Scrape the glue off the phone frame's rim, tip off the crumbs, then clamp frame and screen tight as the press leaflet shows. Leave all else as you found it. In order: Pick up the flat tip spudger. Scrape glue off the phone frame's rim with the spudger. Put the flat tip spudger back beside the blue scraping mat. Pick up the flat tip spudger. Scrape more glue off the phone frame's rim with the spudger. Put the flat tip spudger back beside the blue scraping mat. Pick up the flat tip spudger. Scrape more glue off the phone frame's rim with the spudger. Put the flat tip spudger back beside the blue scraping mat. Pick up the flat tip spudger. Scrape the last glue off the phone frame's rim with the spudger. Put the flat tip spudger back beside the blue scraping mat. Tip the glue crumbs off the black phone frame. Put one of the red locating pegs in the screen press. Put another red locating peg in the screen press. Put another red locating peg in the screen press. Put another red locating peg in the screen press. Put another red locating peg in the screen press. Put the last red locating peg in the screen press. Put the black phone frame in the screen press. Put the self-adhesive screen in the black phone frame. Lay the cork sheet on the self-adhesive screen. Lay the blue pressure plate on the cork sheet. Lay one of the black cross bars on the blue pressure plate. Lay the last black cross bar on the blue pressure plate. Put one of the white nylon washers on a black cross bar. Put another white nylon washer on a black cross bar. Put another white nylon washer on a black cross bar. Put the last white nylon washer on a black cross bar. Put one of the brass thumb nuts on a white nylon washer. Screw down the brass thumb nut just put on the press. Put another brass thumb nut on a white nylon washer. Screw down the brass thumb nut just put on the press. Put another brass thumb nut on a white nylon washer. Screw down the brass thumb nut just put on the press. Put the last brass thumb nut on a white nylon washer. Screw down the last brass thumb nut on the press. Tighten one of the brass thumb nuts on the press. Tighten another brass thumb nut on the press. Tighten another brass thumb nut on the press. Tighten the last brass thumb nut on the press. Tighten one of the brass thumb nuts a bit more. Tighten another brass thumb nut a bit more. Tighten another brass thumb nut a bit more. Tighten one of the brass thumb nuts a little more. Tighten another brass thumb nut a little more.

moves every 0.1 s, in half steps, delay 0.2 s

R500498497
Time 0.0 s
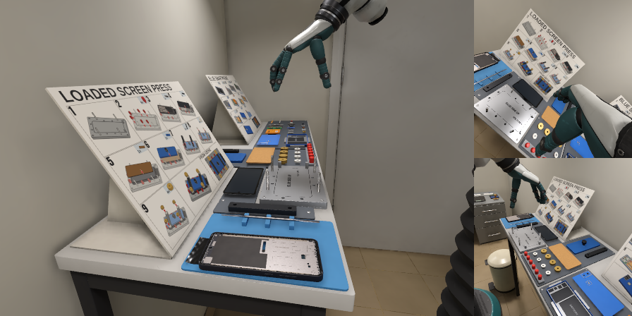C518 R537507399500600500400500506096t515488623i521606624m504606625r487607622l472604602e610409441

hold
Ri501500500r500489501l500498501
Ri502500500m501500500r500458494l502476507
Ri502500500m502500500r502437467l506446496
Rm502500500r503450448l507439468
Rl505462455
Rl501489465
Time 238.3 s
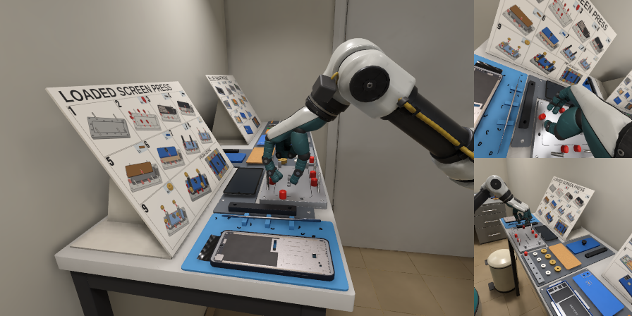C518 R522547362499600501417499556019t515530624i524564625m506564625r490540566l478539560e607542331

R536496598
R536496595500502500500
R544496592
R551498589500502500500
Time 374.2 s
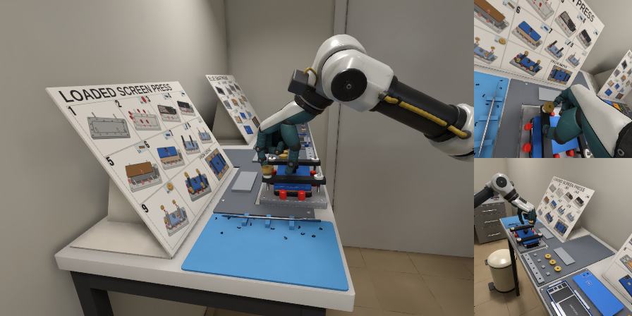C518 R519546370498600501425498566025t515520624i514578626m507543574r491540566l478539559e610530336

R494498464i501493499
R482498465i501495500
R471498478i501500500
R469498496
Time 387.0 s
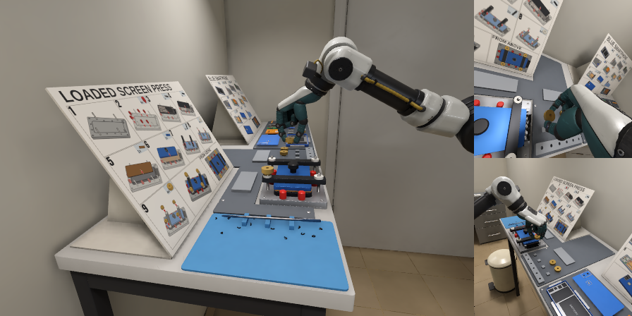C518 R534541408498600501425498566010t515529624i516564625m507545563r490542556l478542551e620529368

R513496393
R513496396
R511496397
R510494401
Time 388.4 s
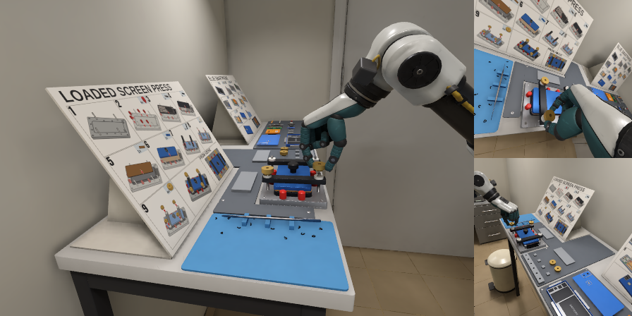C518 R539543364498600501425498566010t515529624i516564625m507545563r490542556l478542551e621541332

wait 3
R503498500
R503500500
R503504500
R501506499
R503506497
R503502497t501506499i500494499
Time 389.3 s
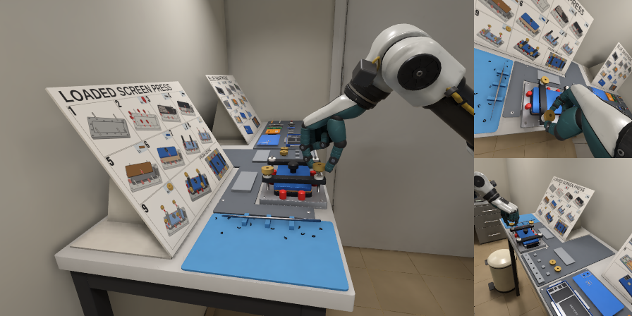C518 R539544365498600501425498566010t515529624i516564625m507545563r490542556l478542551e621542333

Rt501500500i500499500
Rt500498500i500502500
Rt500496500i500504500
Rt500492500i500508500m500499503r500499502l500499501
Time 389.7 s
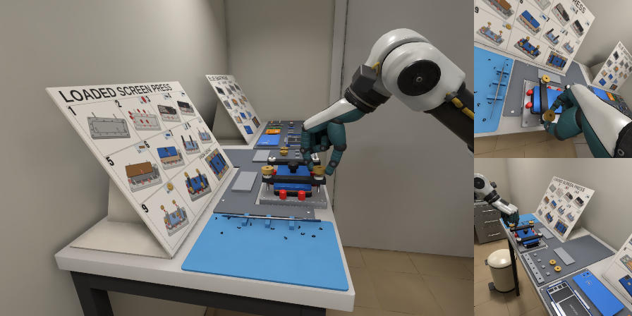C518 R539545365498600501425498566011t515529624i515565626m507545563r490542556l478542551e622542332

Rm500500506r501497503l500499504
Rm500499507r500499506l500499503
Rm499500506r500500504l501499505
Rm499500505r500499503
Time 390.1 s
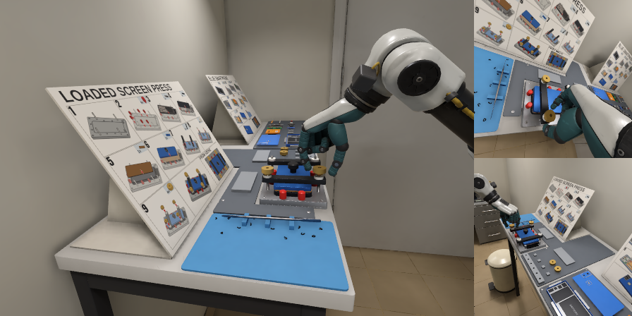C518 R539545365498600501425498566022t515521624i515573626m507544568r490540559l478541554e622542332

Rr500500502l501499504
Rm500500502r500500502
Rr500500502
Rr500500502
hold
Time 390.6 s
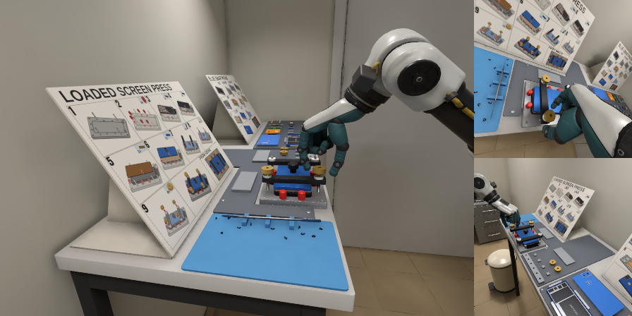C518 R539545365498600501425498566023t515520624i515573626m506544574r490540564l479539559e622542332

hold
R506496489
R515496481r500500501
R523496487
R531496498
R536498497i499496499
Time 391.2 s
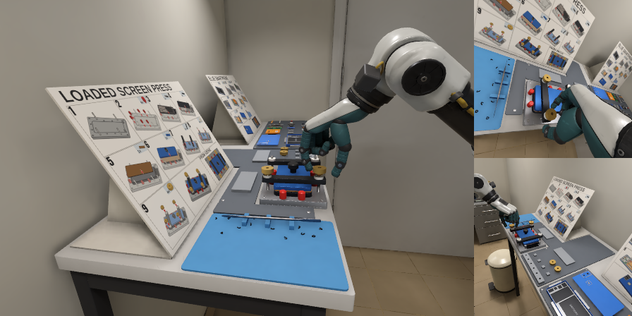C518 R540545363498600501425498566023t515520624i515574626m506543574r490540566l479539559e623543331

R535498487i499492499
R525498474i500489498
R511496465i502488499
R495496462500498500500i502488499
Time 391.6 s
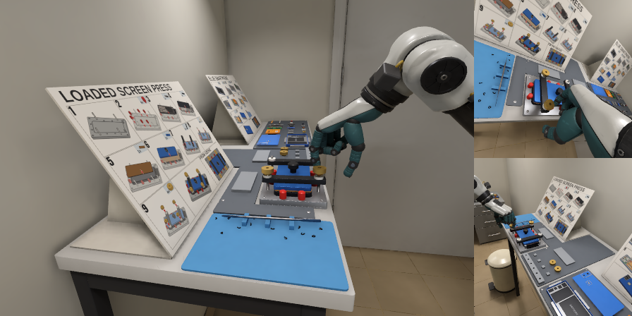C518 R546545363498600501425498567027t515520624i513580626m506544574r490540566l479539559e626546330

R479498465i502492499
R471500480
R470498497i500503501
R477496513i499505501
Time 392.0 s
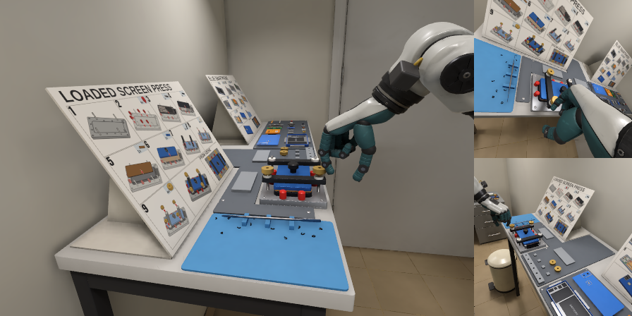C518 R546545356498600501425498566021t515520624i515568625m506543574r490540566l479539559e626545323

R483496523
R495496527i499504500
R507496529i499505501
R523496528i498506501
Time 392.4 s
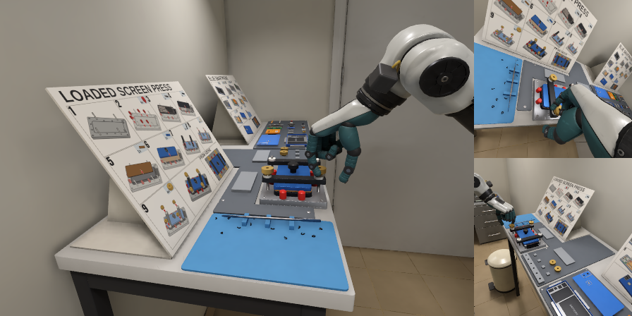C518 R540545358498600501425498566021t515520624i516569625m506543574r490540566l479539559e623543326

R533496521i498502500
R537498502i499497499
R533496486i500494499
R524498473i500493499
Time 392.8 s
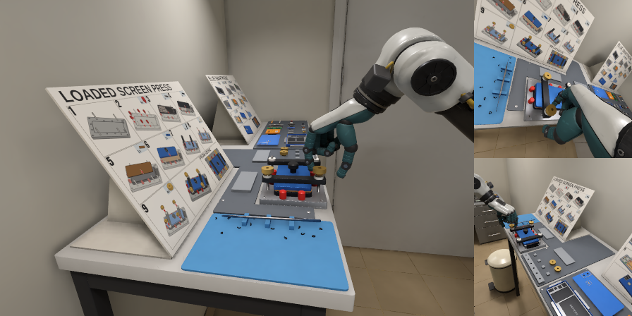C518 R543545363498600501425498566026t515520624i515579626m506544574r490540566l479539559e624544331

R511498465i501491499
R496498463i502491499
R480498464i502491500
R469498475
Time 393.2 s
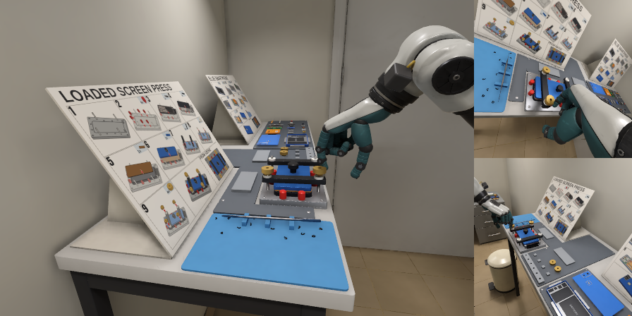C518 R548545361498600502426498567026t515520624i513578625m506543574r490540566l479539559e627546327

R469500493
R475498512i500502500
R483496523i500504500
R495494527
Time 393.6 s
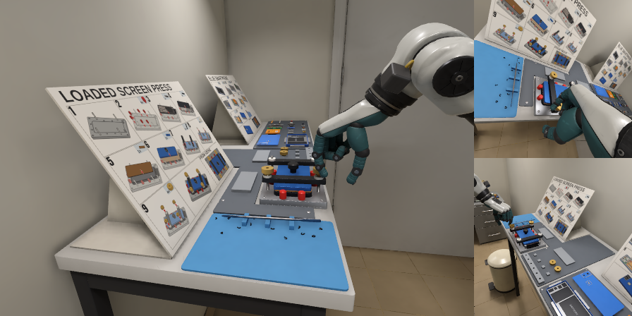C518 R542546355499600501425498566021t515520624i515569625m506543574r490540566l479539559e624544323

R507496529i499506501
R522496526i498506501
R533498518i498502500
R537498502i498498499
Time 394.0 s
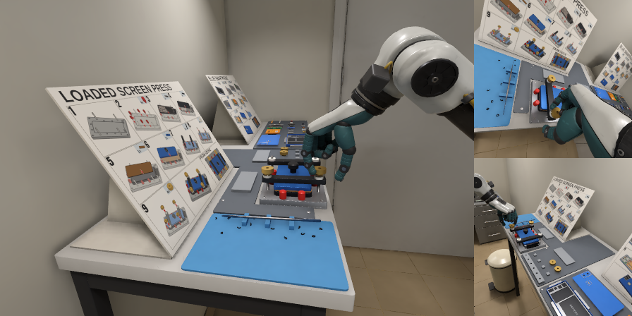C518 R540546360498600501425498566023t515520624i517573626m506544574r490540566l479539559e623543329

R535496487i499495499
R524496473i500492499
R511498465i501492500
R496498463i501491500
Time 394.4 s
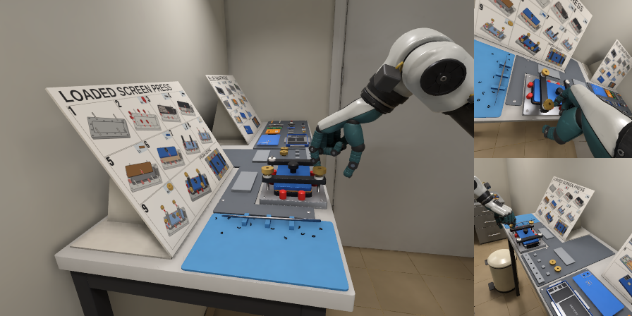C518 R546546363498600501425498566026t515520624i513579625m506544574r490540566l479539559e627546330

R482500462i502492500
R469500472i501496500
R468500492
R473496512i500503500
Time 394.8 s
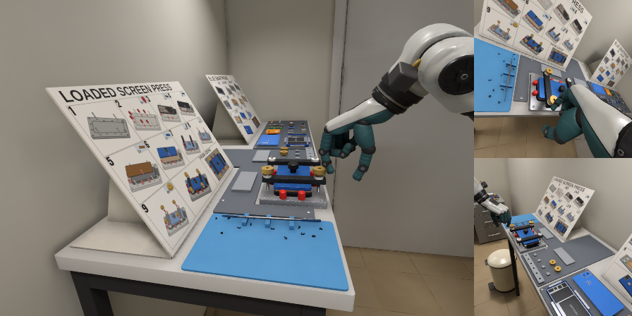C518 R546545357498600501426498567021t515520624i515569625m506543574r490540566l479539559e626545324

R485496522
R497496527i500504500
R507496529i499506501
R522496526i498506501
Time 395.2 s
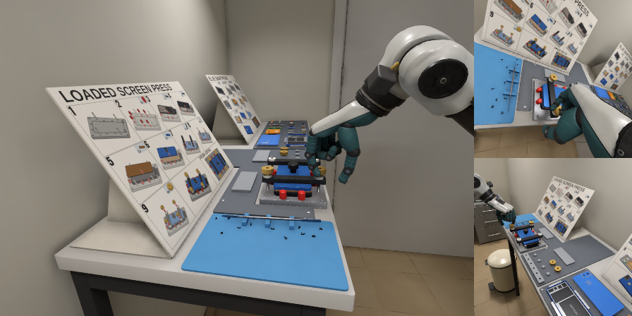C518 R540546358499600501425498566021t515520624i516568625m506543574r490540566l479539559e623543326

R535498520i498502500
R538498503i498498499
R533496486i499495499
R522496471i500494499
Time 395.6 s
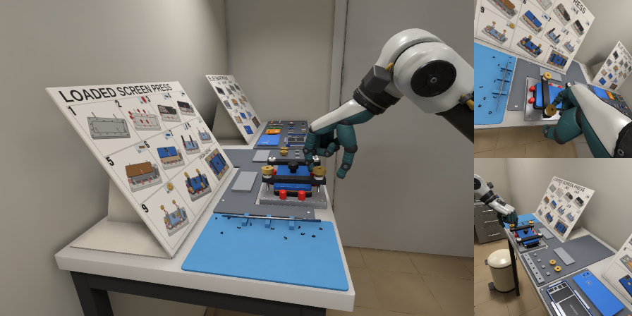C518 R543546363498600501425498566026t515520624i515579626m506544574r490540566l479539559e625545331

R511498465i501493499
R494498464i501492499
R479498465i501493500
R471500478i501498501
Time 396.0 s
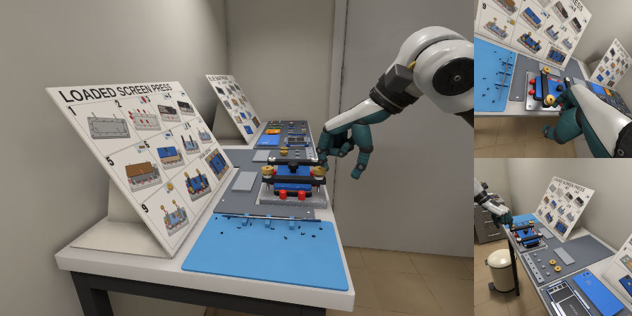C518 R548546361498600502426498567025t515520624i513577625m506543574r490540566l479539559e628546327

R469500493i501501501
R473496512i500502500
R483496523i500503500
R497496527i499503500
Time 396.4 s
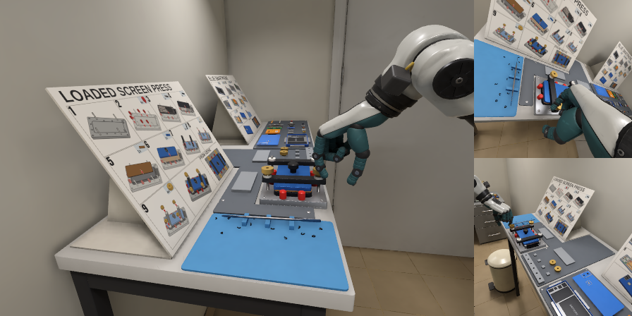C518 R542546356499600501425498566021t515520624i515569625m506543574r490540566l479539559e625544323

R507496529i499505501
R510496523i498506501
Ri498503500
Ri498499500
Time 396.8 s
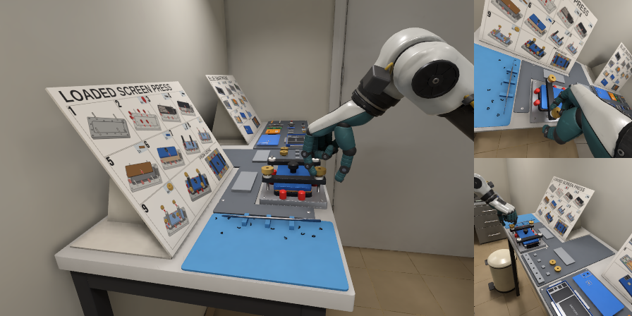C518 R540546360498600501424498566023t515520624i517573625m506544574r490540566l479539559e623543329

hold
Ri499496500
Ri500495499
R503496497i501494499
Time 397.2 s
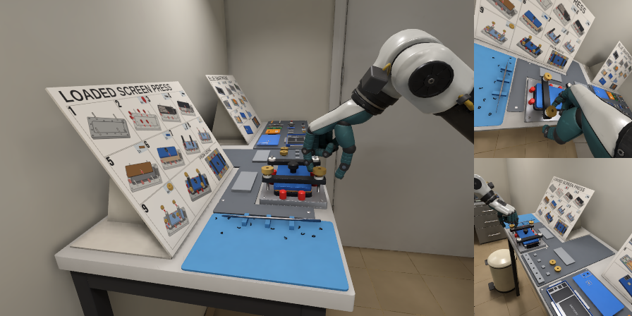C518 R541546363498600501425498566025t515520624i514578626m506544574r490540566l479539559e624544330

R515496502i501493499
R527496505i501493499
R533496497i501492499
R533496486i501490499
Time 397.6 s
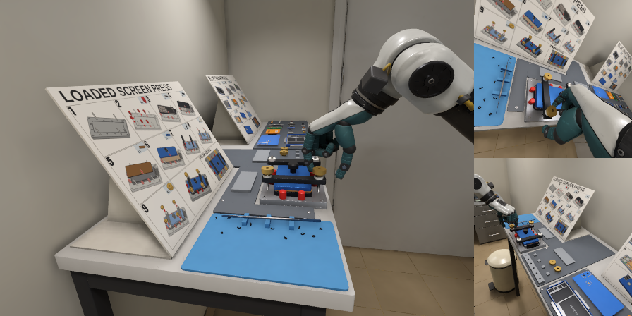C518 R542546363498600501425498566025t515520624i514577626m506544574r490540566l479539559e624544330

R524496473i502489499
R511496465i502489499
R493498463i502491499
R480500469i501497500
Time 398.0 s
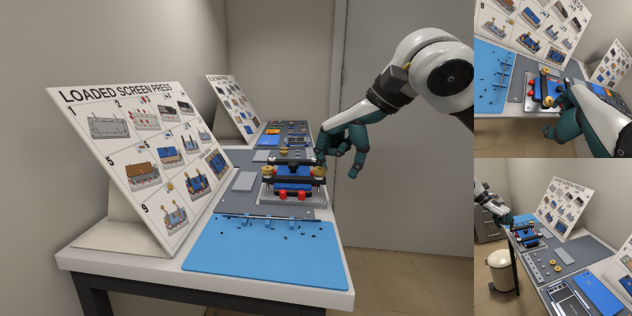C518 R547546362498600501425498567024t515520624i514574625m506543574r490540566l479539559e627546328

R475498485i500503501
R475496499i499506501
R477494513
R482496522i499505500
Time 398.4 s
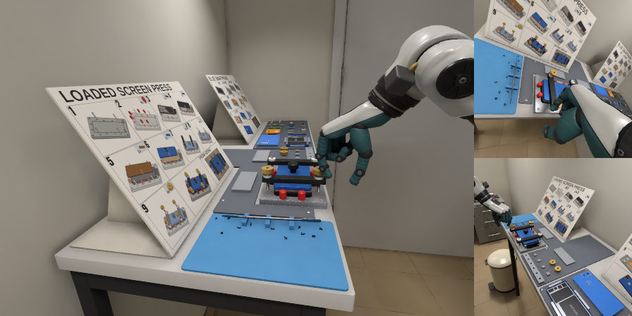C518 R544546356499600501425498566020t515520624i516567625m506543574r490540566l479539559e626545323

R495496529i499507501
R509496533i499508501
R524496529
R536498519i498502499
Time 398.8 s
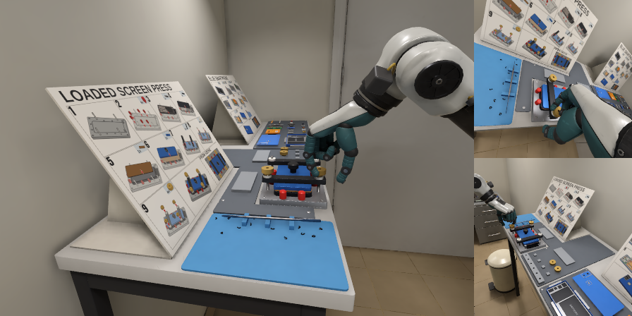C518 R540546359498600501425498566021t515520624i517569625m506544574r490540566l479539559e623543327

R537496499i498498499
R532496484i499495499
R520496471i500495500
R509498465i501492500
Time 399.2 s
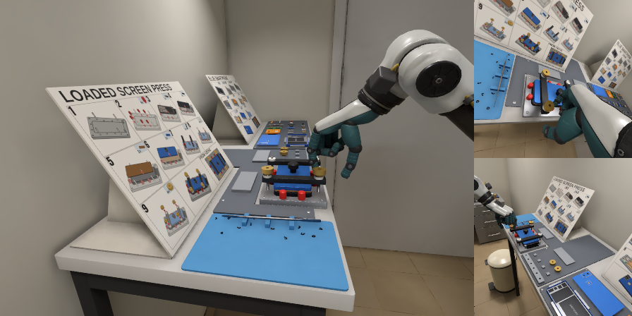C518 R545546363498600501425498566026t515520624i514579625m506544574r490540566l479539559e626546331

R493498463i502491500
R476500465i502491499
R467500479
R468500497
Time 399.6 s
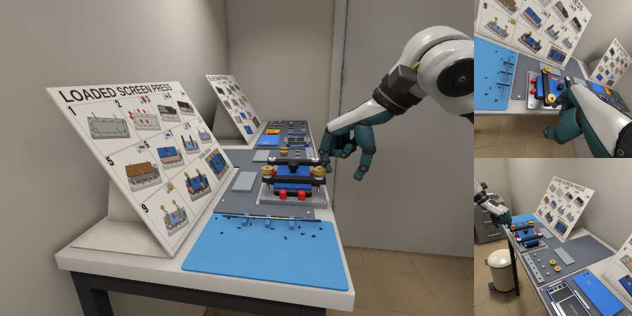C518 R548546359498600502426498567023t515520624i514572625m506543574r490540566l479539559e627546325

R475496515i500502501
R486494526i500503501
R499494528i499504501
R509496530i498506501
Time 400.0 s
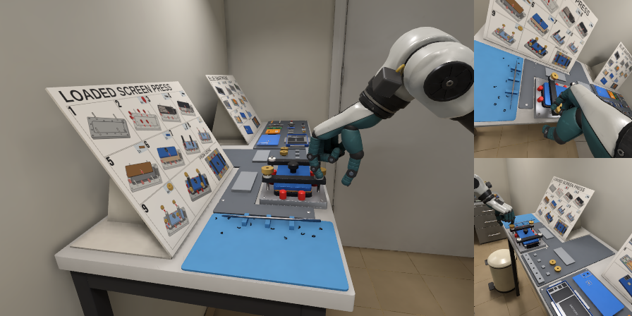C518 R541547357499600501425498566021t515520624i515569625m506543574r490540566l479539559e624544325

R511496533i498507501
R511494533t500502500i498498500
R506478530t500506499i500491498m500500499r500501499l500500499
R498462537t501511498i501487497m500500497r500500497l500500497
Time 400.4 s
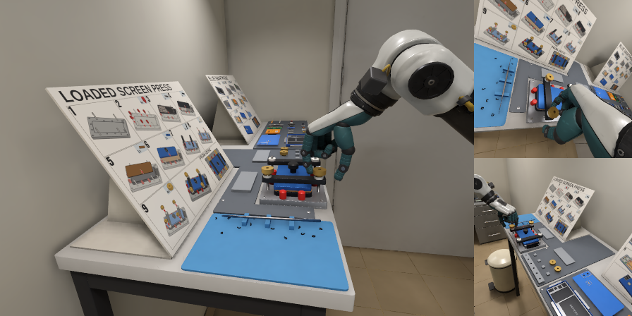C518 R540546363498600501425498566025t515520624i515576626m506544574r490540566l479539559e624544331

R493466563t500499500i500499500m500500501r500501500l500500501
R492484589t500496501r500500501
R493494604l500500502
R493494607i500502500
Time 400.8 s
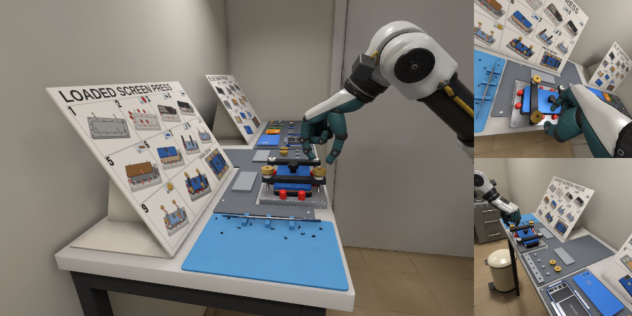C518 R540541372498600501425498566012t516527623i516566624m506543572r490540564l479539558e621541340

R493494607
R491496606
R493496604
R491494606
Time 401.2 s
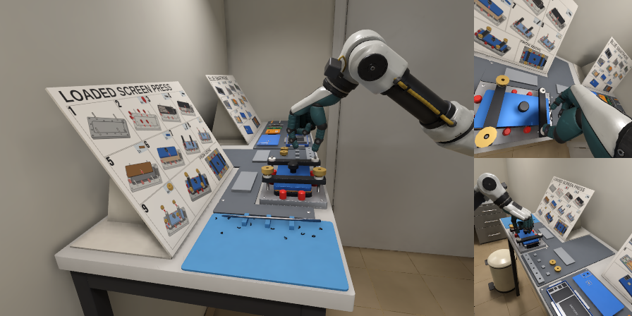C518 R538541395499600501425499566020t515522625i515572625m506543574r490540566l478539560e623536360

R493494604
R493496604
R492512597
R494528585
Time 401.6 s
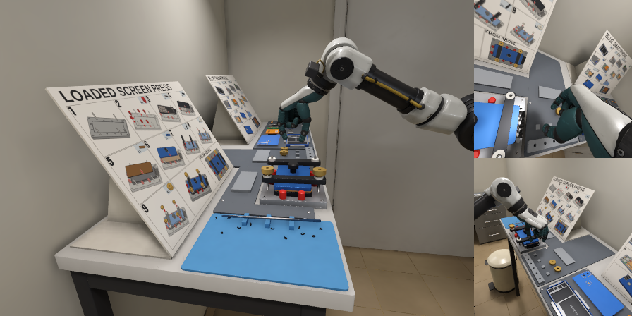C518 R536541418499600501425499566021t515522625i515572625m506543575r490540566l478539560e622527373

R496540555
R499542525
R501530507
R503512500
